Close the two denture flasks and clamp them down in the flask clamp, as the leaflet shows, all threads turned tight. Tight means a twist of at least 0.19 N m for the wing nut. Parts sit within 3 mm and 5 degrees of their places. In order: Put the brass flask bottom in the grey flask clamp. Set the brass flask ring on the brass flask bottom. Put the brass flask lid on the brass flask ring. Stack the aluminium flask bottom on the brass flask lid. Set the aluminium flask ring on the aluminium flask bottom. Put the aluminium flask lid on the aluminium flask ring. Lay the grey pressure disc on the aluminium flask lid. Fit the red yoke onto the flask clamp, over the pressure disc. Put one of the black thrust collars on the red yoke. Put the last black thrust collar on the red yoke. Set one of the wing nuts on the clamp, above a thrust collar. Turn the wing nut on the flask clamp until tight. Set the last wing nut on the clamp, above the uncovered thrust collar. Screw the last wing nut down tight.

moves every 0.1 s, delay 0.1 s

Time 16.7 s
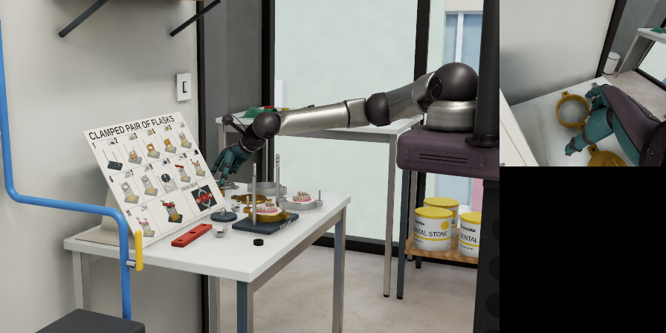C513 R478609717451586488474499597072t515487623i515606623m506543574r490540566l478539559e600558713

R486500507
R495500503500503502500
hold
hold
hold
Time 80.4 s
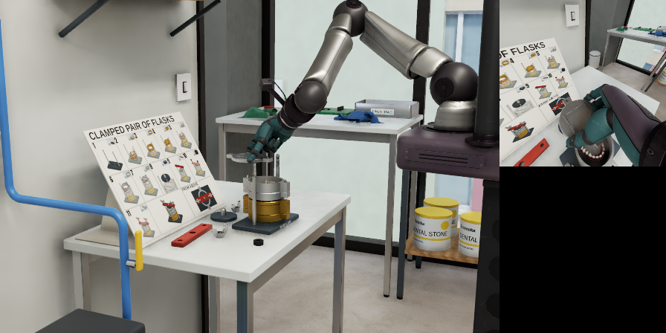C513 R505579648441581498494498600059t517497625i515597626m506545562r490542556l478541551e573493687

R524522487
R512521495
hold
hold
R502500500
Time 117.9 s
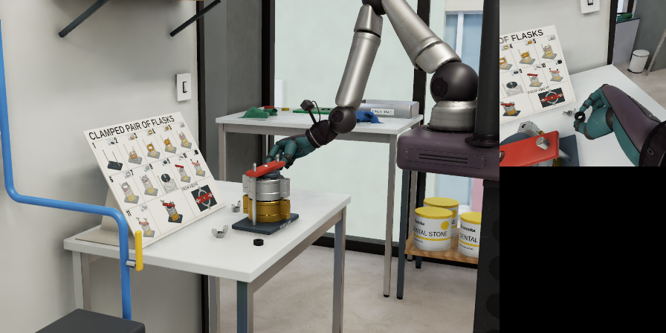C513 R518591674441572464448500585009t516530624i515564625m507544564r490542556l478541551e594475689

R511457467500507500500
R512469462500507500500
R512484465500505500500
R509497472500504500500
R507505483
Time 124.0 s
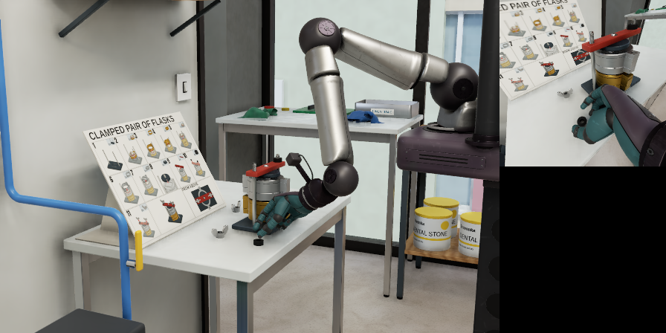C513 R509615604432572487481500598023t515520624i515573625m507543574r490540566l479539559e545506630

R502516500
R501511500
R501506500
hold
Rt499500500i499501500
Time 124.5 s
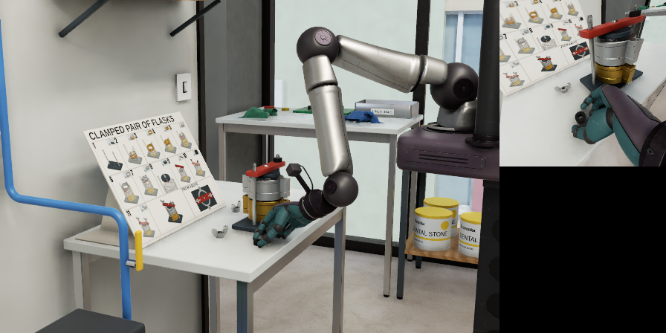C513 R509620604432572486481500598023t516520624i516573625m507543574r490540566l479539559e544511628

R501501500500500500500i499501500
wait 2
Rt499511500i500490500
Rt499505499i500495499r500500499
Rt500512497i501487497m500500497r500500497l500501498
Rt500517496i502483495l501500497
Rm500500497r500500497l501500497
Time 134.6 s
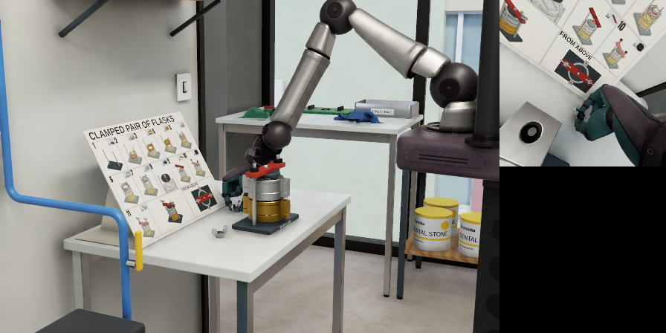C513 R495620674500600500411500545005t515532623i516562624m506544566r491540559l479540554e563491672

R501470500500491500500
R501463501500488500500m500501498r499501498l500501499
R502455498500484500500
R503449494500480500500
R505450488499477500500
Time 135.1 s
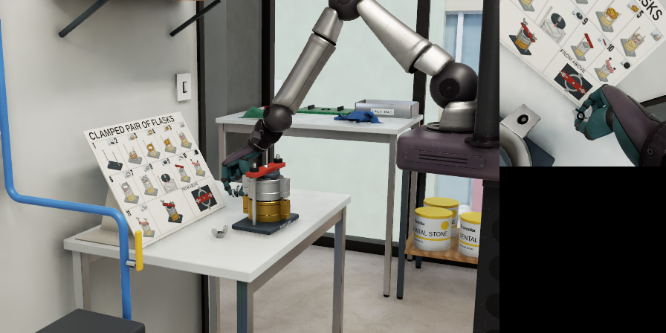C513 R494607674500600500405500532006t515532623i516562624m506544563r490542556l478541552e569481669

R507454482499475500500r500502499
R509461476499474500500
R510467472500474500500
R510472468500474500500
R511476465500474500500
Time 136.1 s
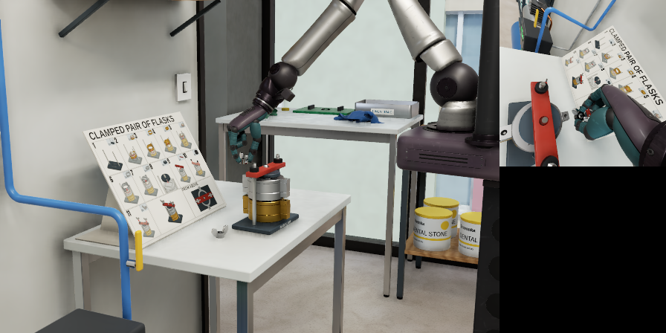C513 R500581652500600501407500464006t515532623i516562624m506545563r490543556l478541551e585465667

R512481462499474500500
R512482461500474500500
R512483461500474500500
R511488465500477500500
R509497473500482500500
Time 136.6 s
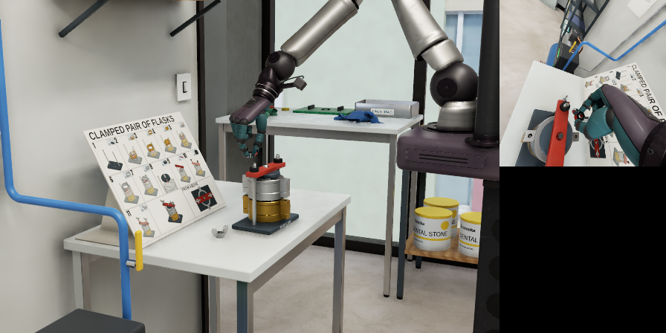C513 R504574636500600500426500433006t515532623i516562624m506545563r490543556l478541551e588463664

R507503483499488500500
R504504491
hold
R502500499
hold
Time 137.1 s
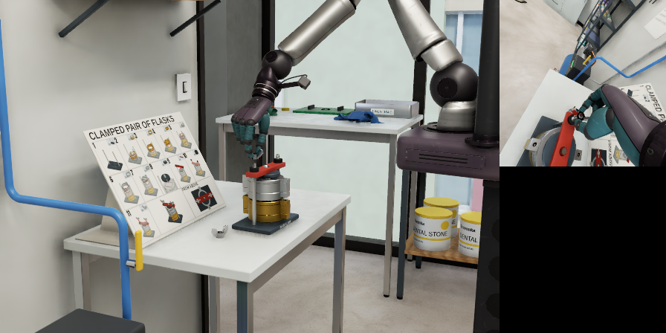C513 R506574629500600500439500421006t515532623i516562624m506545563r490543556l478541551e586464665

hold
hold
R501501501501500499500
R501503502
R501505502
R501506501
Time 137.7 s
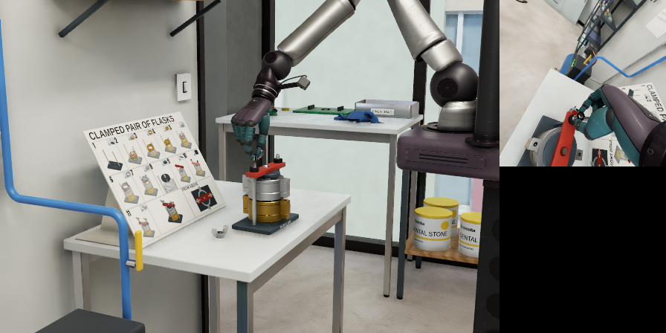C513 R506575629501600500439501421006t515532623i516562624m506545563r490543556l478541551e585464665

R501507501
R501507500
R501506500
R501505500500502500500
R502503501500512500500
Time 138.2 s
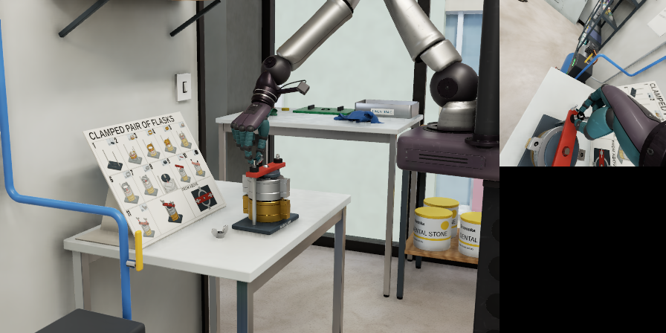C513 R506578629501600500439501421006t515532623i516562624m506545563r490543556l478541551e584466666

R502501501500523500500
R502501501500532500500
R502500501501536501500
R502501501501538500500
R502501501501538500500
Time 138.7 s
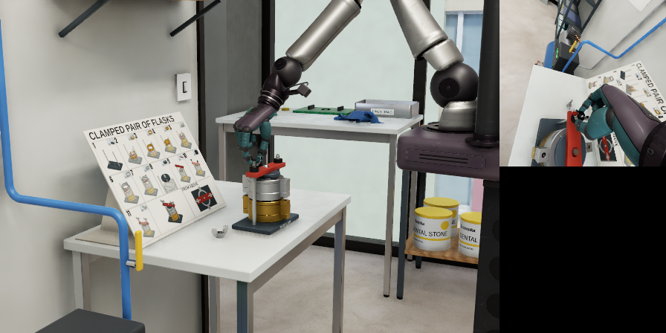C513 R506578629501600500416501446005t514532623i516562624m506545563r490543556l478541551e586463661

R502501501500536500500
R502501501500535501500
R502501501500532501500t504518494l500500499
R502501501501529500500
R502501501501526500500
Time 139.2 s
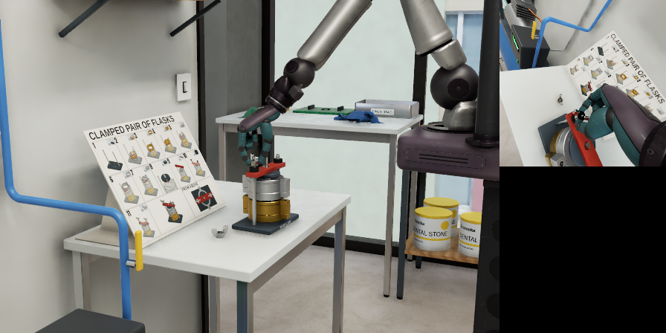C513 R506578629501600500400501491005t514533623i516562624m506545563r490543556l478542551e587457641

R502500501501520500500
R502500501500513501500
hold
Rt505518494
hold
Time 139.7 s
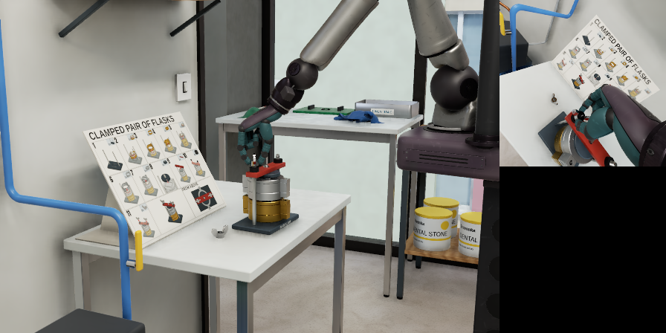C513 R506578629500600500401501513005t514532623i516562624m506545563r490544555l478541550e589457621

hold
R503499501t503513496i501488496
R504498500t501504499i501496499
R506496500t500499500i500501500
R506495500t500496500i501503500
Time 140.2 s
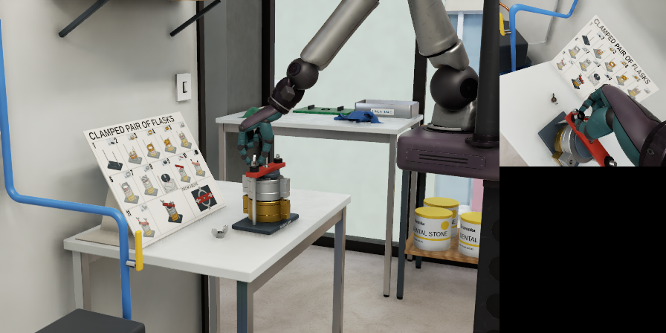C513 R507578629500600500401501513006t515532623i516563625m506545563r490544555l478541550e589457621

R507494500t500492500i500504500m500500501
R506494500t500485501i500513500m500499505r500499502l500499501
R505494500t500487501i499514500m500499506r500498506l501498505
R505495500i499512500m500500506r500496506l501499504
R503497503501499500500t500496500i499502500m500500506r500498506l501499506
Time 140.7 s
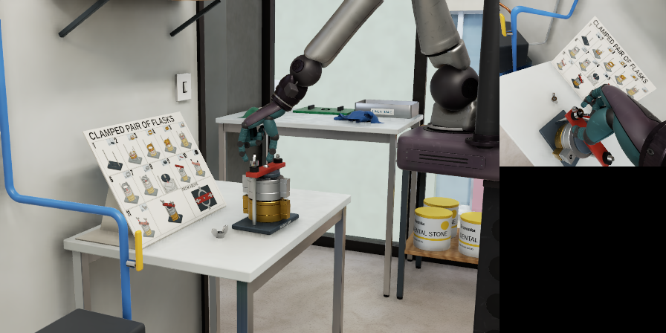C513 R508576628501600500401501513028t515518624i516579625m506544568r490542559l478540553e591456619

R503498507501497500500i499497500m500500505r500500504
R506499512500496500500m500500504r500501503l500499504
R512499516500496500500i500498500r500500502l500500502
R517499515500496501500
R521499510500496501500r500499501
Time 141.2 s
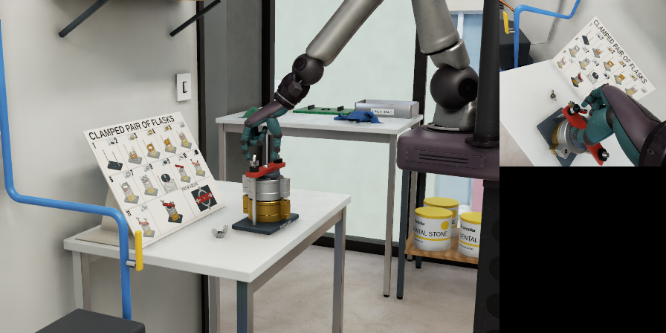C513 R511576632501600500400501510030t515516624i515578625m506544574r490541565l478539559e593455625

R522500502500496500500r500500501
R522500496500496500500
R519500489500496500500
R515500484500496500500i500496500
R509500481500496500500i501495500
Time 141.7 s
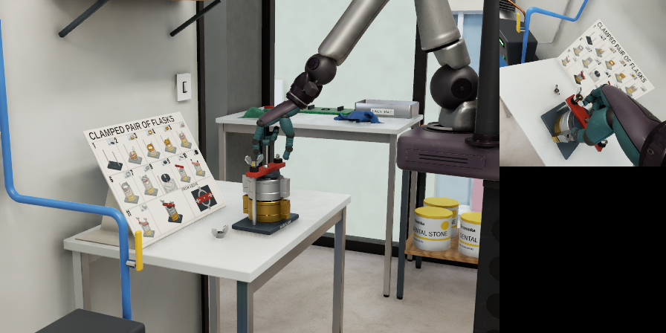C513 R518576632500600501400500504032t515516624i514582625m506544574r490540566l478539559e597452634

R502500479500496500500i501494500
R494499480500495500500i502495500
R488499482499495500500i502497500
R482500489500495500500
R480500495500496500500i501501500
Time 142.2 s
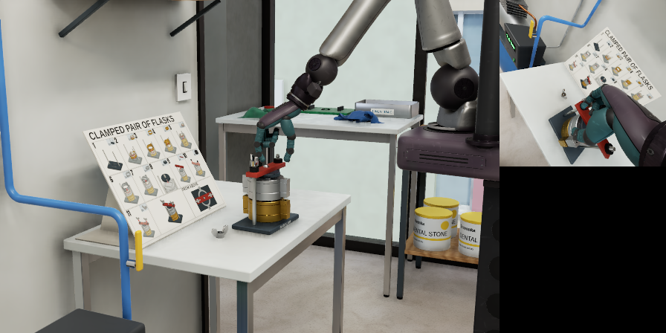C513 R517576624500600500400500498028t515516624i515574625m506544574r490540566l478539559e597452631

R479500503500496500500i501503500
R480500510500496500500i500505501
R484500517499496500500i500506501
R490499522500496500500i499506501
R497499524500496500500i499505500
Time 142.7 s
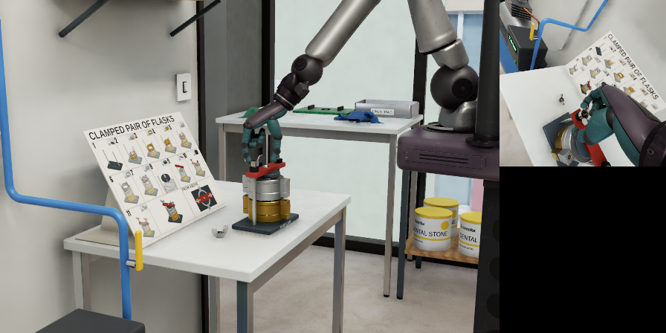C513 R509576626500600500400500492029t515516624i516576626m506544574r490540566l478539559e592455634

R504499524500496500500i498505500
R511499521500496500500
R517499518500496500500
R521499511500496501500
R523500505500497501500i499497499
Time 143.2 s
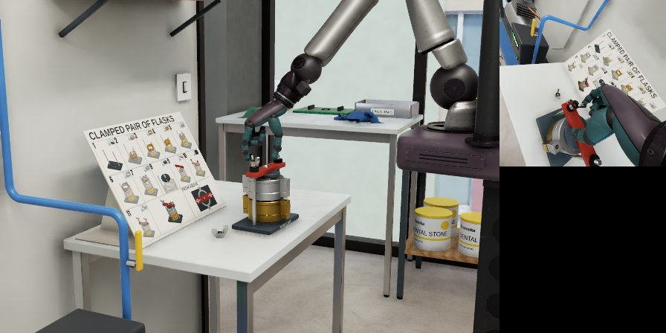C513 R512576635501600501401501486033t515516624i515583626m506544574r490540566l478539559e593455645

R523500497500497500500i499495499
R521500490500496500500i500493499
R516500484500496500500i501493500
R510500481500496500500i501493500
R501500479499496500500i502493500
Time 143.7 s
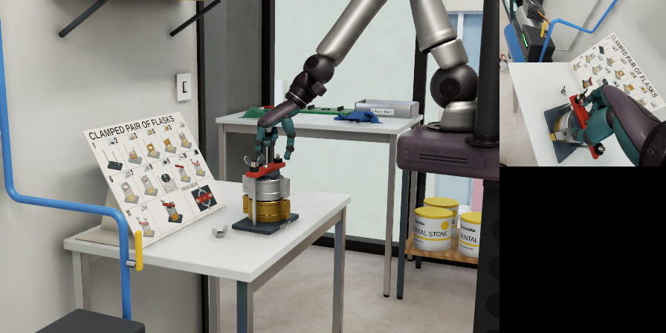C513 R519576632500600501402500482031t515515624i514580625m506544574r490540566l478539559e598454651

R494500479499495500500
R491500484500495500500
R491500490500495500500
R494500495i501502501
Ri501504501
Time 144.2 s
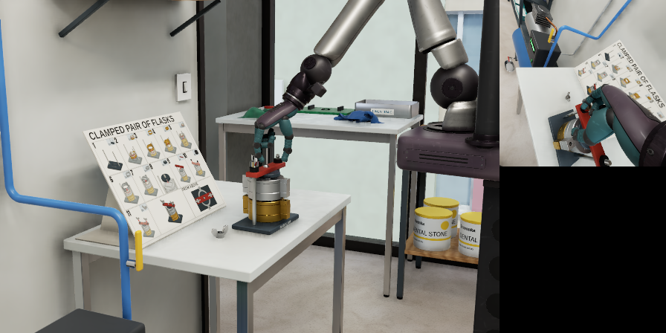C513 R517576626500600501403500476028t515515624i515573625m506544574r490540566l478539559e595454649

Ri501505501
Ri501505500
Ri501506500
hold
Ri500505500
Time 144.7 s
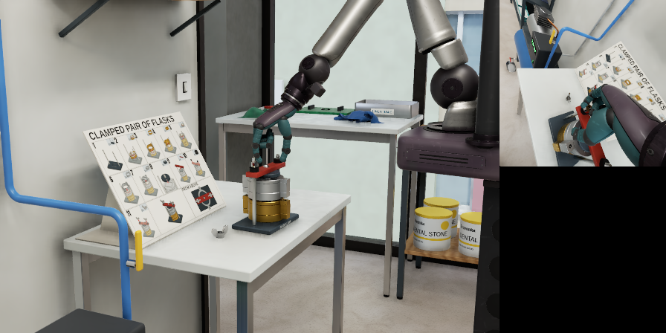C513 R516576626500600500403500475029t515516624i516576625m506544574r490540566l478539559e595455649

R499500500500499500500i499505500
R497500499500498500500
R491500499500497500500i499504501
R484500502500496500500
R480499507500496500500
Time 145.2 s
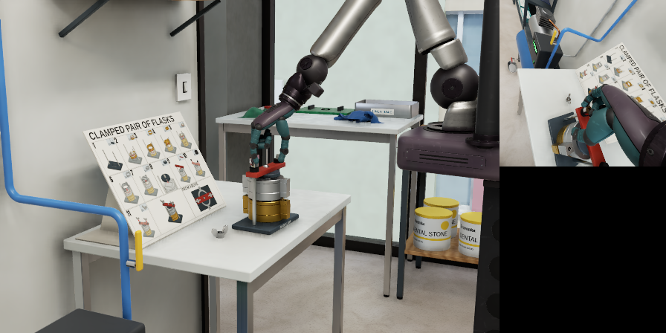C513 R514576626500600500404500473031t515516624i515579626m506544574r490540566l478539559e594455650

R481499514500495500500
R487499520500496500500
R494499524500496500500
R503499525500496500500i499501499e504503518
R510499523500496500500
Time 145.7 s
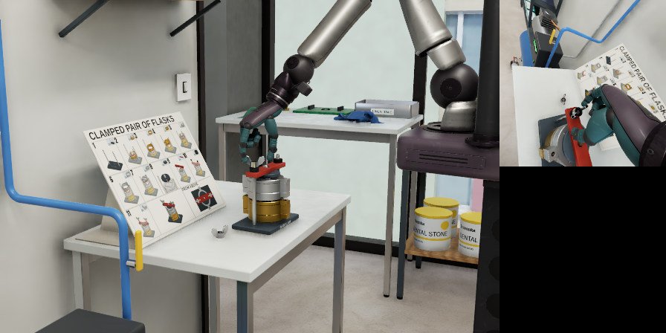C513 R508576632500600500406500467032t515516624i515581626m506544574r490540566l478539559e590458654

R517500518500496500500i499498499
R522500512500496500500
R524500504500496500500i499495500
R524500496500496500500i500494500
R520500488500495500500i500493500
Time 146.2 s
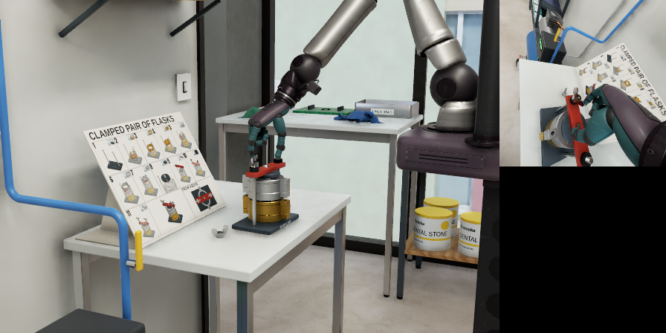C513 R515576637500600500408500461033t515515624i514583625m506544574r490540566l478539559e595458661

R515500482500495500500i501493500
R508500479500495500500i502494500
R501500477500495500500i502495500
R493500479500495500500i502497500
R485500482500495500500i502500500
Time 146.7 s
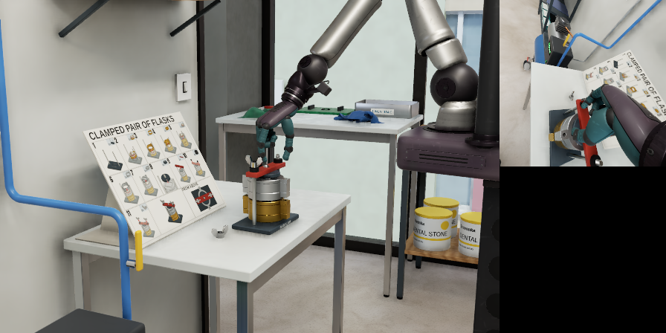C513 R518577631500600501410500456029t515515624i514575625m506544574r490540566l478539559e597457661

R480501489500495499500i502502500
R477501496500495499500i501504500
R478501506500496500500i500505500
R480500514500496500500i499506500
R486499520500496501500i499506501
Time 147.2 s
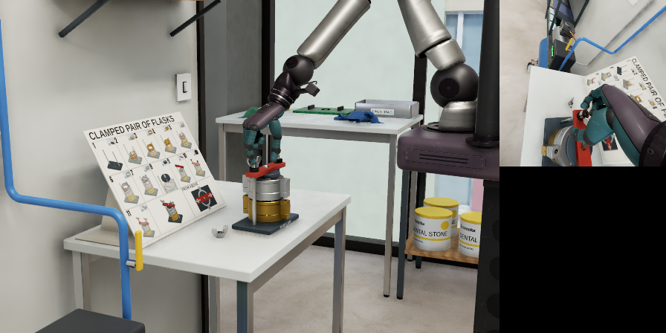C513 R510577628501600501414501450028t515516624i516575625m506544574r490540566l478539559e590459658

R493499524500496500500
R501499525500496500500i499504500
R509499524500496500500
R516499519500496500500i498499500
R521499513500496501500i498497500
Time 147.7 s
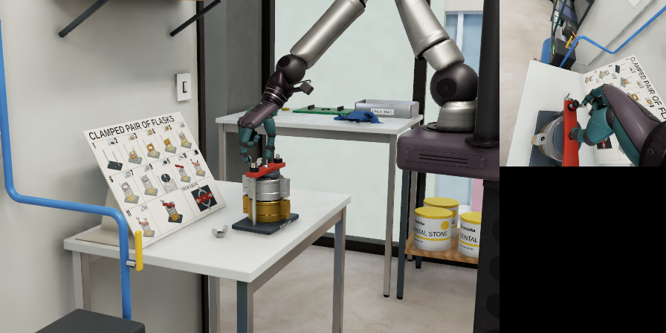C513 R509577637501600501417501445033t515516624i516584625m506544574r490540566l478539559e590462664

R524499505500496500500i499495500
R524500497500496500500i500493500
R520500489500495500500i501492500
R515500483500495500500i501491500
R508499478499495500500i502493500
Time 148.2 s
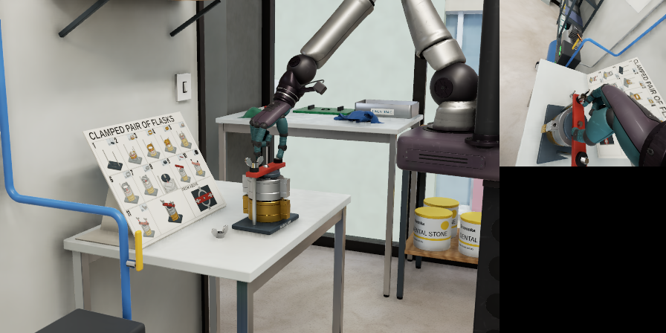C513 R517577637500600501420500440031t515515624i513580625m506544574r490540566l478539559e596461668

R501500476499495500500
R493500478500495500500i502498500
R486501482500495500500i502500500
R480501489500495500500i501502500
R476501497500496500500i501505500
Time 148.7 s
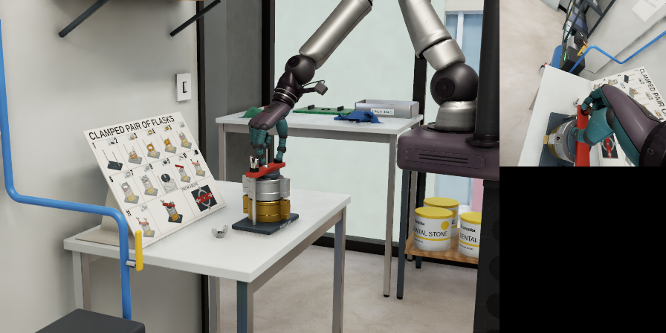C513 R515577629500600500424500435027t515516624i516572625m506544574r490540566l478539559e593461666

R478501504500496499500i500506500
R484500508500496500500i500507501
R492499508500496500500i499506501e493503500
Ri499505500e497501499
Ri498504500
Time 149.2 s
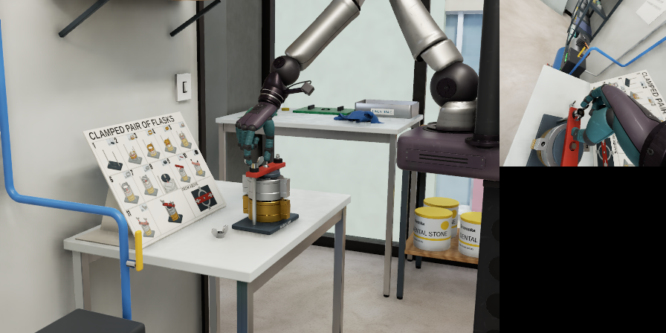C513 R508577631501600500428500430030t515516624i516578626m506544574r490540566l478539559e587464666

hold
Ri498501500
hold
Ri499499500
R501500500500499500500t500507500i499494500
